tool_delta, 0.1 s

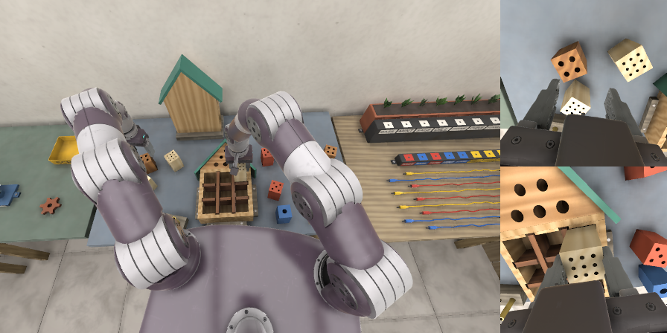R -39 780 433, 0 100 0, 100 0 5, 49. L -430 774 502, 0 100 0, 99 0 -12, 65. Base. Camera 1751, 0 87 49, 100 0 0

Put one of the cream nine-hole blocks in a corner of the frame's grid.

R500500506500500500488 L500500500 B500500500
